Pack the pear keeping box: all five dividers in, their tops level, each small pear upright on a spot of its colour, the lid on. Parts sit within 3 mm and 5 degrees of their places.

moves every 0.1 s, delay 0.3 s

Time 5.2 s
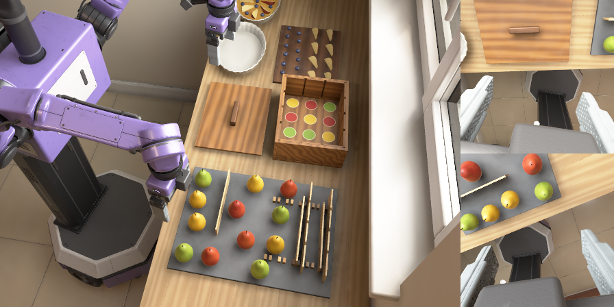C557 R468731376500600500462500408094e386670395 L494720482500600500462500408094e446680549

hold
R500497500 L500497500
R500491500e500492500 L500491500e500492500
R500483500e500483500 L500483500e500483500
R500474500e500475500 L500474500e499475500
R499469500e500472500 L499469500e499471499
R499468500e500472500 L499468500e499470499
R500470500e500472500 L499469500e499471499
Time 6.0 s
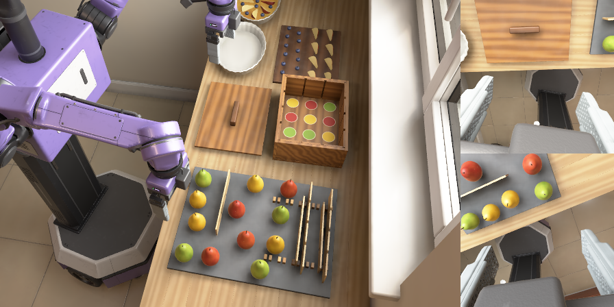C557 R468729375500600500462500408094e386668395 L494717482500600500462500408094e446678549

R500472500e500473500 L500472500e500472500
R500473500e500473500 L500473500e500473500
R500473500e500473500 L500474500e500473500
R500476500e500473500 L500477500e501475501
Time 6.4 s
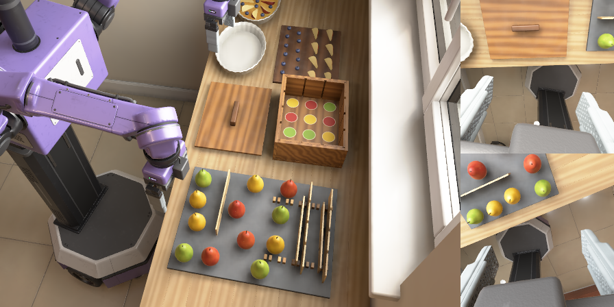C557 R468717375500600500462500408094e386656395 L494705482500600500462500408094e445666549

R500483500e500477500 L500484500e502480502
hold
R500498500 L500497500
hold
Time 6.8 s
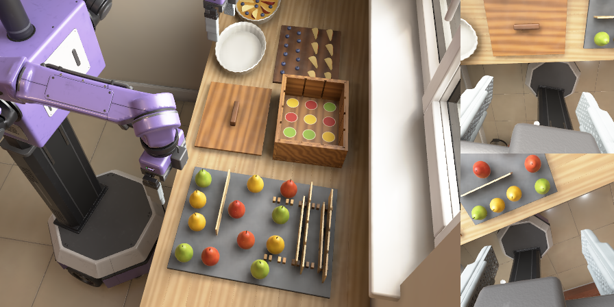C557 R468708375500600500462500408094e386647395 L494697482500600500462500408094e446658549

hold
hold
B500500499
B503500493
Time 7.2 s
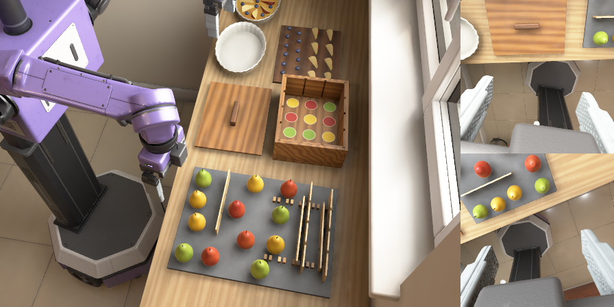C557 R468708375500600500462500408094e386646395 L494696482500600500462500408094e446656549

B509500480
L501500498 B515500464
R502502496 B520499451
R501502495 B525499440
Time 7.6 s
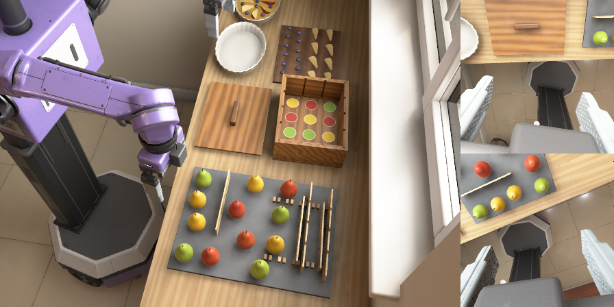C557 R467707375500600500461500408094e386646394 L494696482500600500461500408094e447656548

R499501496 L501500496 B529498433
B531498428
L499500499 B531498426
B530498428
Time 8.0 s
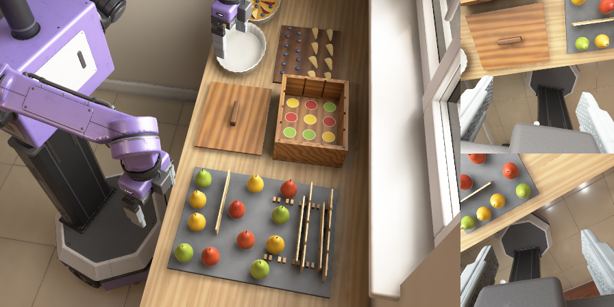C557 R460707358500600500449500414094e382646388 L501696460500600500449500414094e463656532

B529498431
B526498438
B522499448
B517499461
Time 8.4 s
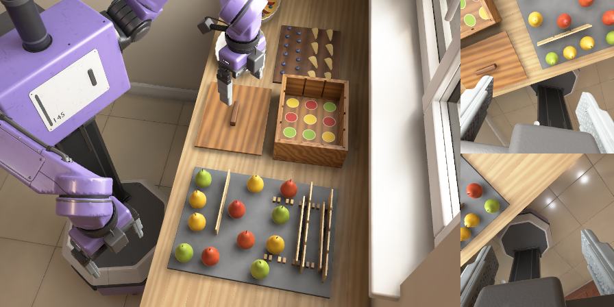C557 R443707332500600500432500427094e374646379 L506696422500600500432500427094e484656502

B511499475
R501498504 L500499504 B505499489
L501499505
hold
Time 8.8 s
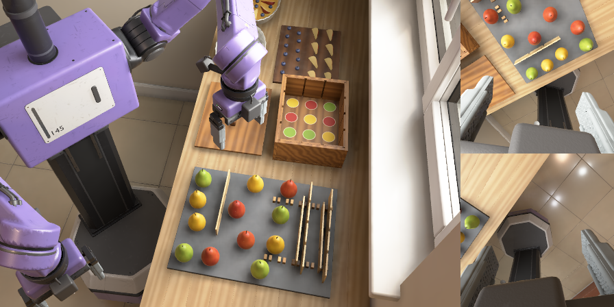C557 R427708315500600500420500440094e366646373 L504696393500600500420500440094e496656475

hold
hold
R500501498
hold
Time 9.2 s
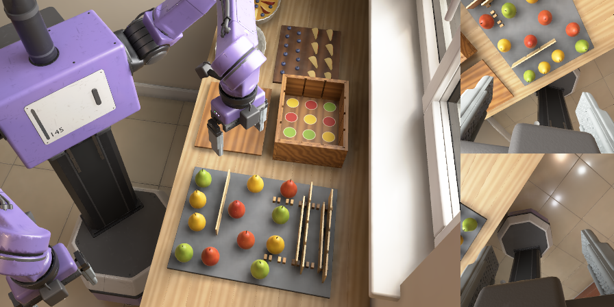C557 R426707315500600500420500440094e366646373 L504696393500600500420500440094e497656475

hold
hold
hold
hold
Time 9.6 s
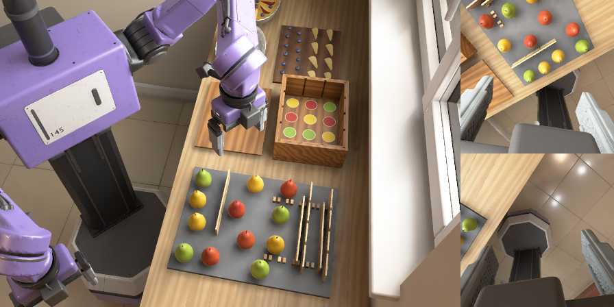C557 R426707314500600500420500440094e366646373 L504696392500600500420500440094e497656475

hold
hold
L500504499501501501500
L500511498501504503500e500500496
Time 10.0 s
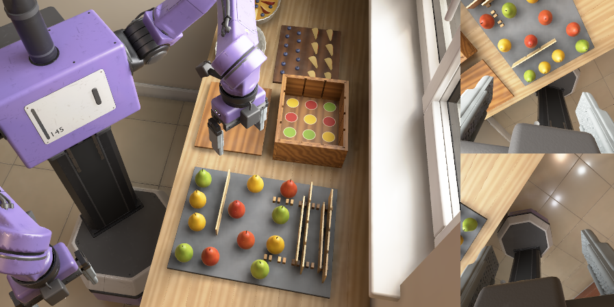C557 R426707315500600500420500440094e366646373 L504696393500600500420500440094e497656475

L500521496502507505500e499500493
L500531494503510507500e499500490
L502540492503512510500e499501486
L504549492503514511500e499501483
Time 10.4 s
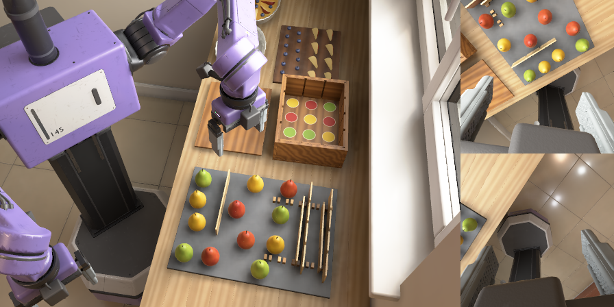C557 R426707315500600500420500440094e366646373 L504698392498600501418499442094e497657474

L507556493501516512500e498502480
L511561494499517512500e498503479
L516565497497517511500e497504477
L522566500495517509500e497504476
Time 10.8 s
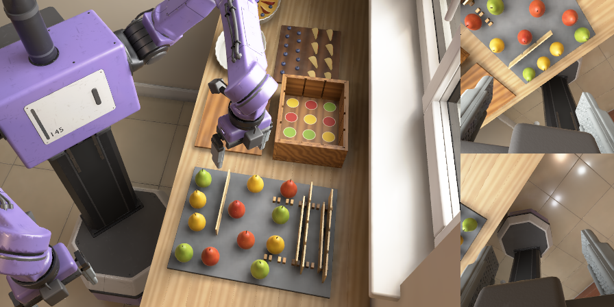C557 R426707314500600500420500440094e366646373 L505712390488599506411491454094e496657468

L529566504494517505500e496505476
L536564509492517502500e496505477
L542560513492517498500e495506478
L547554518492516494500e495505479
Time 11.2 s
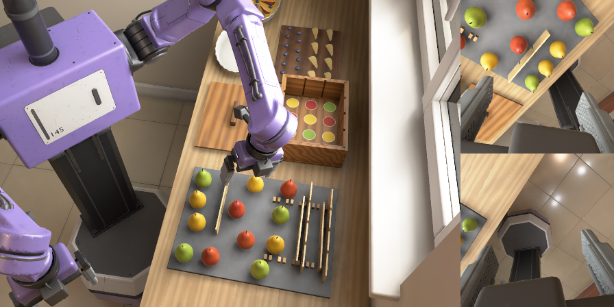C557 R426707314500600500420500440094e366646373 L510733388476597506406479473094e495658460

L550547521493516491500e494505480
L551539523494516489500e494504482
L549531524495515487500e494504483
L546523523497514487500e494503486
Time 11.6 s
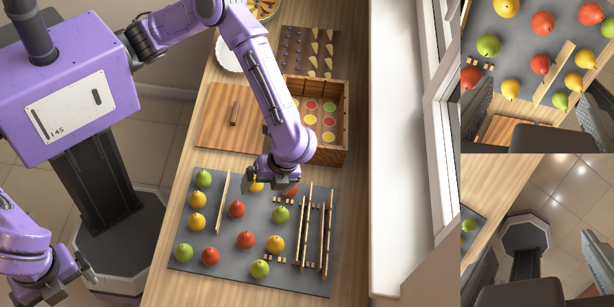C557 R426707314500600500420500440094e366646373 L524753393478598502403479493094e494661453

L539516521498512488500e495503488
L532510517500510490500e496503490
L522506512500507493500e497502493
L513503507500504495500
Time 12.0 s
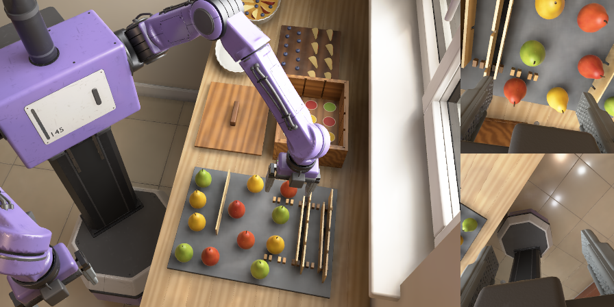C557 R426707315500600500420500440094e366646373 L538763400490600500401490509094e493662449

L505501504500502498500
hold
hold
L500500500
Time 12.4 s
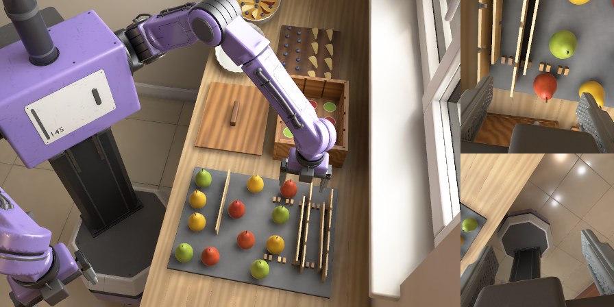C557 R426707315500600500420500440094e366646373 L547766405500600500402500518094e492663446

hold
L502501498500500500460
L511505491500500500460
L524511482500500499460
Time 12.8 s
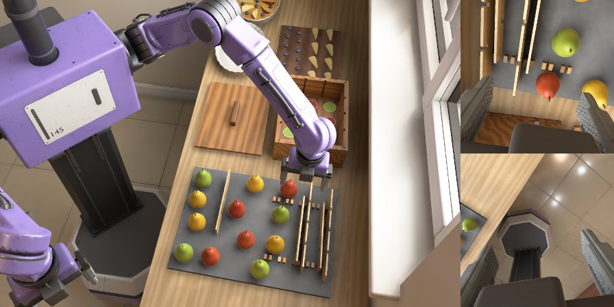C557 R426707315500600500420500440094e366646373 L547766405500600500402500519094e492663446

L539520471500500499475
L548529464
L545532466
L536530474
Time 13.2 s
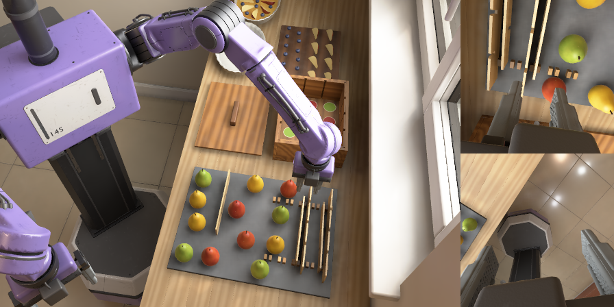C557 R426707315500600500420500440094e366646373 L552768401500600500402500519029e494666444

L522520485
hold
hold
hold
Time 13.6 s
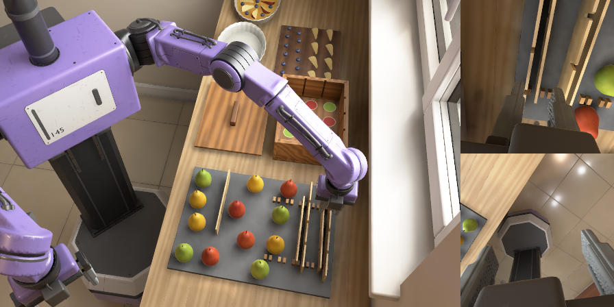C557 R427708314500600500420500440094e366646373 L566778391500600501402500519029e502689438

hold
hold
hold
L500510500500500501479
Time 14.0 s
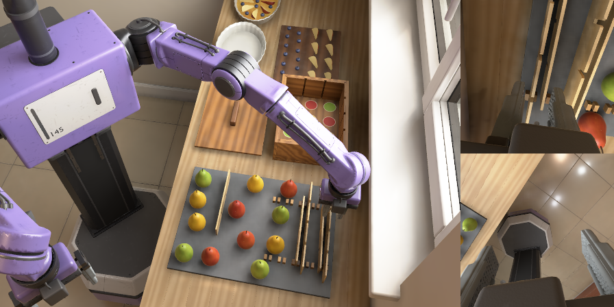C557 R426707315500600500420500440094e366646373 L567779390501600500402500519029e503696437

L500518501
L500523501
L501520500
L501513500
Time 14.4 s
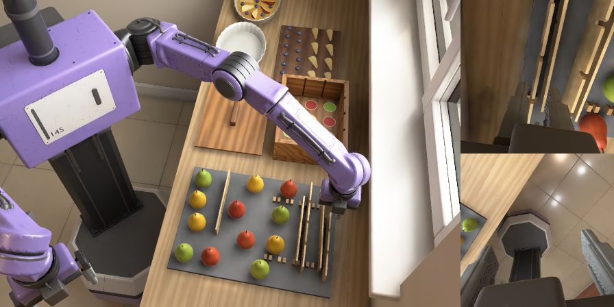C557 R426707315500600500420500440094e366646373 L567780390500600500402500519008e503696437

hold
hold
L499500500
hold
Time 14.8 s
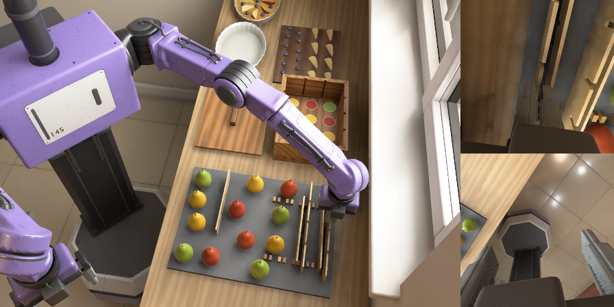C557 R426707315500600500420500440094e366646373 L568787390500600500402500519006e504703436

hold
L500502500
L500503500
L500506500
L500508500
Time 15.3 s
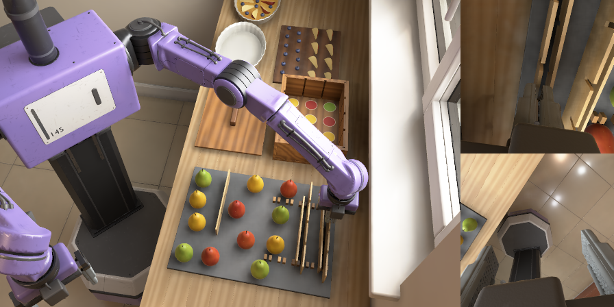C557 R426707315500600500420500440094e366646373 L568787390500600500402500519006e504703436

L500509500
L500509500
hold
hold
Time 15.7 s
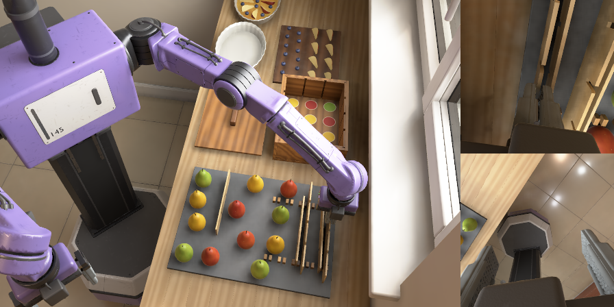C557 R426707315500600500420500440094e366646373 L568789390500600500402500519006e504704436

hold
hold
L500500500500500500494
hold
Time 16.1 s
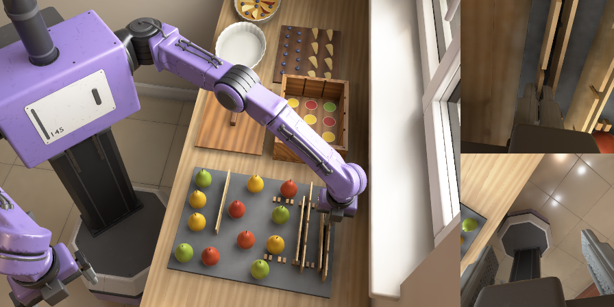C557 R426707315500600500420500440094e366646373 L568791390500600500402500519006e504706436

hold
hold
L500496500
L500490500
L500477500
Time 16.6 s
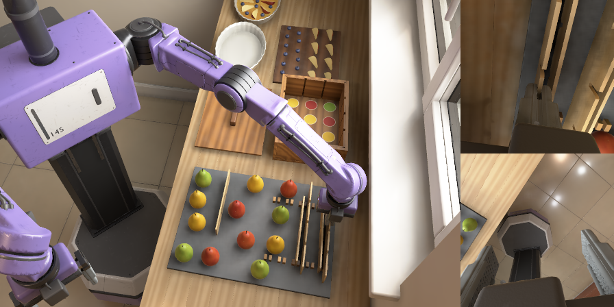C557 R426707315500600500420500440094e366646373 L568791390500600500402500519003e504706436

L499463501
L500448501
L499437501
L500437510500500500500
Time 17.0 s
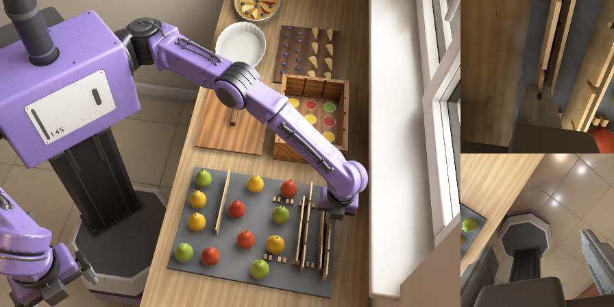C557 R426707314500600500420500440094e366646373 L568785390500600500402500519003e504701437

L501447528
L503464550
L504480568500499500500e498450538
L505492580e499457543
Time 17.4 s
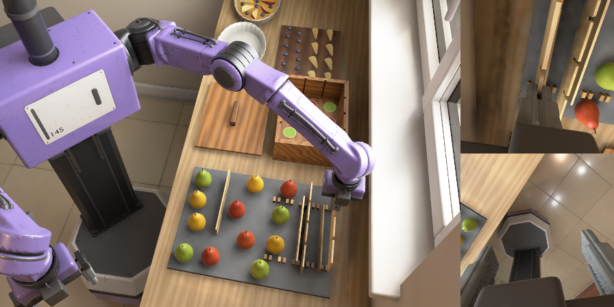C557 R426707314500600500420500440094e366646373 L568765393500600500402500519003e503686440

L504498585e499464545
L504501587
L504502587501499500500
L505502587
